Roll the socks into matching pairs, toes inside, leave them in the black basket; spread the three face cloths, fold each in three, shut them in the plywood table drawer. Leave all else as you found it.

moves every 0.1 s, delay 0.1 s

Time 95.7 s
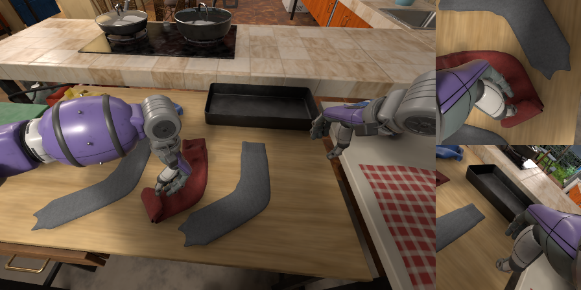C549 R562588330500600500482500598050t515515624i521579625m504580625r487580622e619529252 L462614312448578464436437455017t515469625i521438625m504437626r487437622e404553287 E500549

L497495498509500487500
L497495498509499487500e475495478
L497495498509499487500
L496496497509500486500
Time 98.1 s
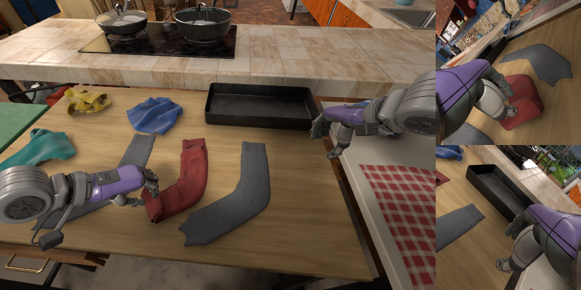C549 R562588330500600500482500598050t515515624i521579625m504580625r487580622e619529252 L453610305521597514420525445022t515471625i521435625m504435626r487434622e372541241 E500549

L495502497501502498500
L495503498502502497500
L495504497502503497500
L496505498502503497500
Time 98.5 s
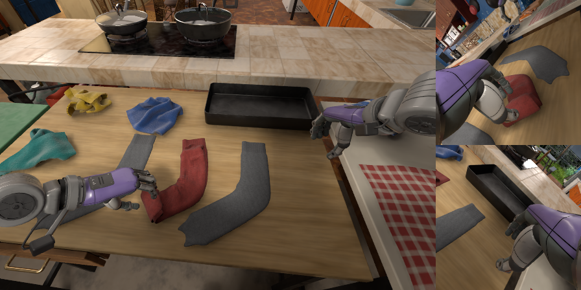C549 R562588330500600500482500598050t515515624i521579625m504580625r487580622e619529252 L451611304525596515420529448032t515477625i521429625m504430626r487429622e372539239 E500549

L497505499502503497500
L498507499502503497500
L499508500502503497500
L500509501502502498500
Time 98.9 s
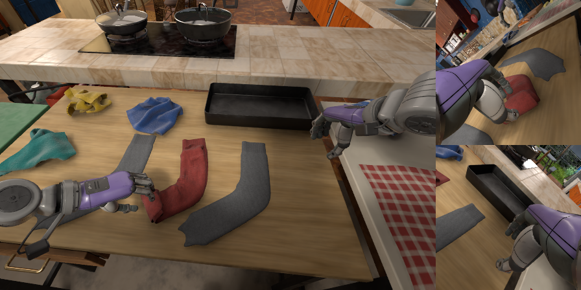C549 R562588330500600500482500598050t515515624i521579625m504580625r487580622e619529252 L449613303530594517419534452033t515477625i521429625m504430626r487429622e372540238 E500549

L502511501
L504512501500501501500
L504511502499501502500
L503508502498500503500
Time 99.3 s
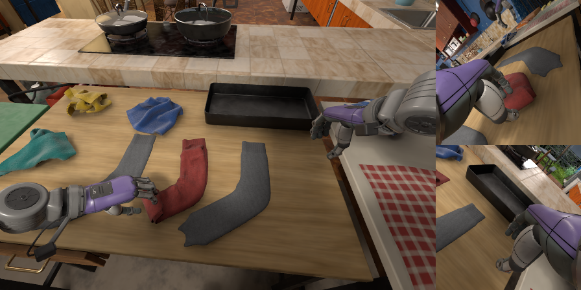C549 R562588330500600500482500598050t515515624i521579625m504580625r487580622e619529252 L450618304531593517418536454033t515477625i521429625m504430626r487429622e373544240 E500549

L502505501497500504500
L502502501498500504500e501494510
L502502501498500504500
L501501501498500504500
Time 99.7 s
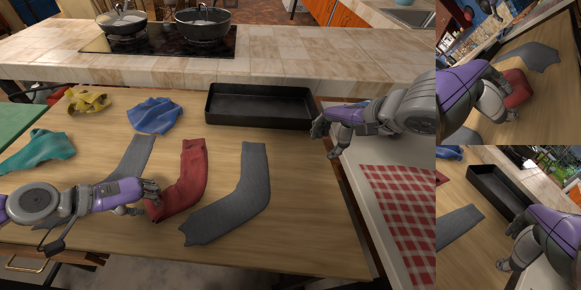C549 R562588330500600500482500598050t515515624i521579625m504580625r487580622e619529252 L451621305526595514417530454033t515477625i521429625m504430626r487429622e373544243 E500549

L501501500498500504500
L500501500498500503500
L500501501499500502500
hold
